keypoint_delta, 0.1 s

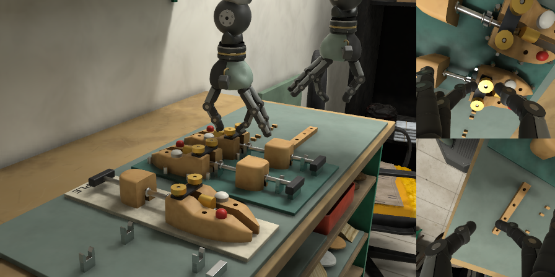R 305 283 1079, 0 100 -1, -100 0 2, 31, tips 0 -25 145, 23 102 130, 0 23 146, -23 103 129. L 50 326 982, 0 100 0, -96 0 29, 27, tips 0 24 145, 23 -87 141, 0 -21 146, -23 -78 145. Base. Camera 1320, 0 34 94, 100 -1 0

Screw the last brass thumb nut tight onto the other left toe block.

R500500500504500500495500500t500500500i500499500m500500500r500500500 L500500500494500477505501524t500501500i500491494m500499499r500485491 B500500500
